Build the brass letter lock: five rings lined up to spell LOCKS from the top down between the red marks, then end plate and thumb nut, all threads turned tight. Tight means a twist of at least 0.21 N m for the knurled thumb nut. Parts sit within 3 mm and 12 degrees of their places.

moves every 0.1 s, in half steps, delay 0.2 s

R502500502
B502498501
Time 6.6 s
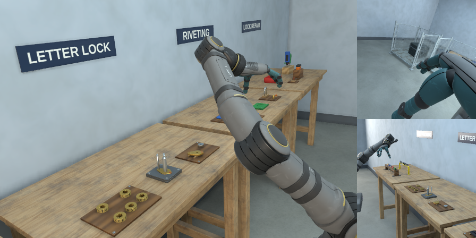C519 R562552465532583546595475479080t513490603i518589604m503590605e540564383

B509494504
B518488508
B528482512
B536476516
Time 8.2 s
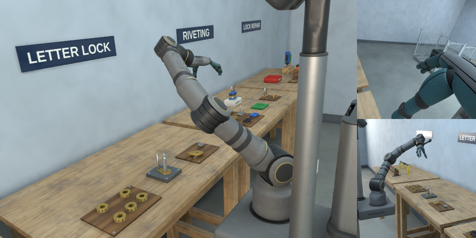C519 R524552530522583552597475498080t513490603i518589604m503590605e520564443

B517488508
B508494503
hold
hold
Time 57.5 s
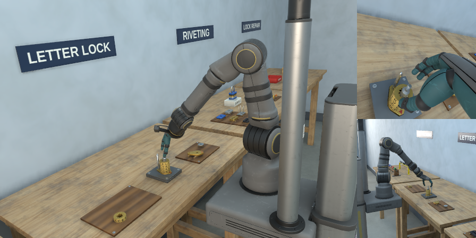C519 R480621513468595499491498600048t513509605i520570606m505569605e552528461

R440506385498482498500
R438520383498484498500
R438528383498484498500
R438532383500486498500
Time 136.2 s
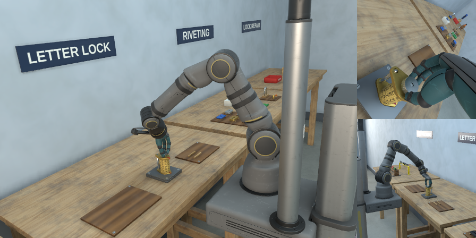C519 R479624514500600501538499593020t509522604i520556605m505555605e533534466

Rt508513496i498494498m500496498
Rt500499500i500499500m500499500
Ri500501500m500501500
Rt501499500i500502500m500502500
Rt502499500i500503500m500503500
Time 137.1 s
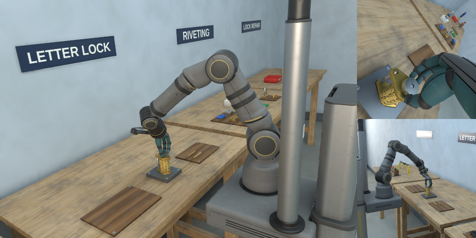C519 R479625515500600501539499592027t508518604i520559605m505558605e533535466

Rt502499500
Rt501501500
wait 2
R500498502498474500500t500502500i499499500
R500498502498446500500t500506500i499497500m500498500
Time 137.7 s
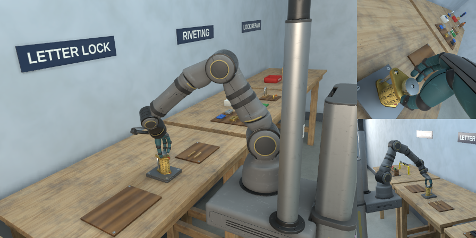C519 R479625515500600501539499592037t513514604i521564605m505564605e533535466

R502498502500424502500t500501500i500500501m500500501
R502498500500420502500i500501500
R502500500500440500500t500498500
hold
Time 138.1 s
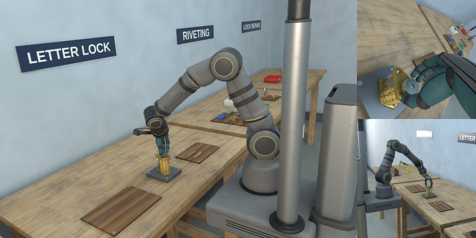C519 R479624515500600500518500598033t513517604i520562605m505563605e537533466

R500500500
Rt500502500i500498500m500496499
Rt500508500i500492500m500491499
Rt500502500i500498500m500498499
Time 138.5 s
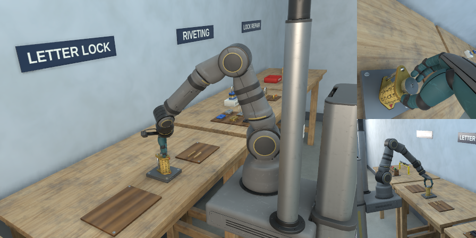C519 R479624515500600500492500600036t513515604i520563605m505564606e542531466

Rt501511498i500496499m500496498
Rt501519495i499493498m500493497
Rt502526491i499488497m500489496
hold
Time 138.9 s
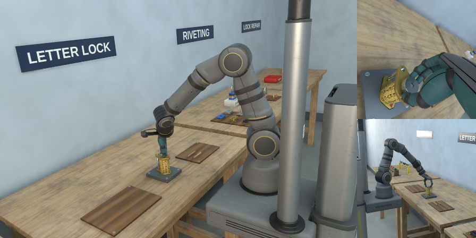C519 R479624515500600500492500600025t513520604i520559605m505558604e542531465

Rt503525491i498488497m500489497
R500500504500504500500
R500500504500524500500
R500500504500542500500t502522492i499490497m500491496
R500500502500540500500t503524491i499489497m500490496
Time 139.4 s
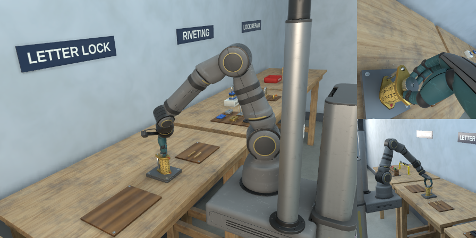C519 R479624515500600500493500600022t513522604i520557605m505556604e542531465

Rt504525491m499489496
Rt506525491i498489497
Rt507525491
hold
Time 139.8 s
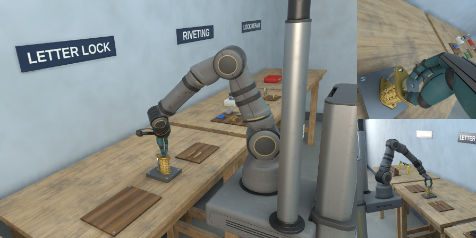C519 R479624515500600500511500599021t509522604i521556605m505556604e539532466

hold
R502500502500514500500t509525491
R502500502500524500500
R502500502500522500500
hold
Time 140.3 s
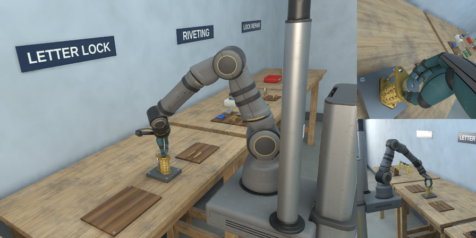C519 R479624515500600500515500599021t510522604i521557605m505556604e538532466

Rt510526490m500489495
hold
hold
R500500504500514500500
R500500504500524500500
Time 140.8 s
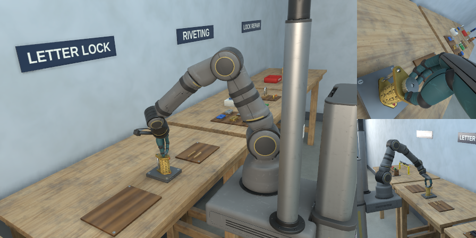C519 R479624515500600501522499598021t510522604i521556605m505556604e537533466

R500500504500524500500
Rt512526490
hold
hold
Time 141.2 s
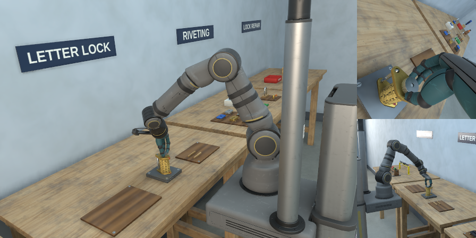C519 R479624515500600501531499595021t509522604i521556605m505556604e535534466

hold
R498500504500512502500t513526490i497488496
R498500504500522502500
R498500504500522500500
hold
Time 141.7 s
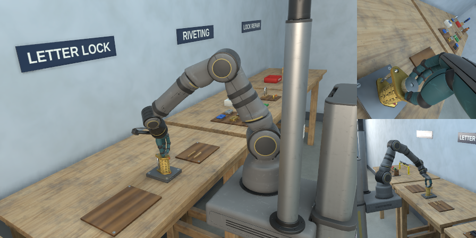C519 R479624515500600501534499594021t510522604i521556605m505555604e534534466

Rt514527489
hold
hold
R500500504498514502500
